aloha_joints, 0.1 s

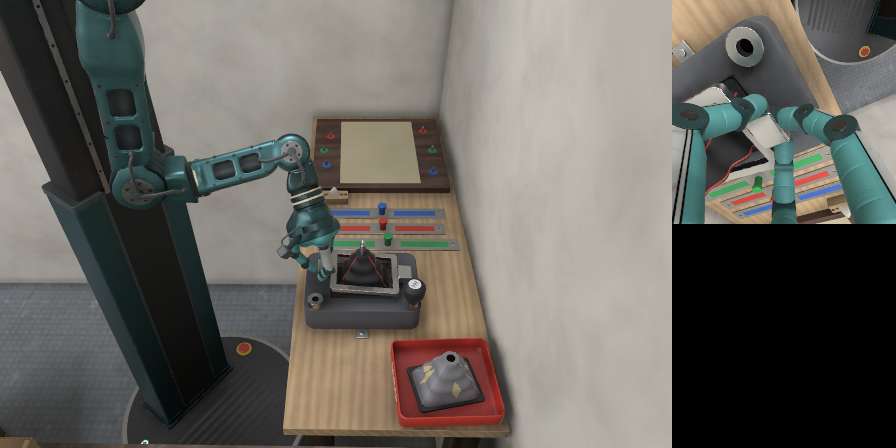R joints -51 -14 112 -39 -86 -106, 283 144 100, 1 1 -100, -92 40 -1, 19, tips 0 -25 151, 1 1 149, -24 14 151. Torso joints 834. Base. Camera 772 -413 883, -46 58 -67, 79 61 -1
[-0.896, -0.238, 1.949, -0.674, -1.501, -1.856, 0.13, 0.000, -0.025, 0.151, 0.001, 0.001, 0.149, -0.024, 0.014, 0.151, 0.834, 0.000, 0.000, 0.000]

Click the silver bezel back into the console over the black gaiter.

[-0.915, -0.281, 1.945, -0.697, -1.436, -1.780, 0.20, 0.000, 0.012, 0.127, -0.031, -0.016, 0.116, 0.019, -0.011, 0.115, 0.834, 0.000, 0.000, 0.000]
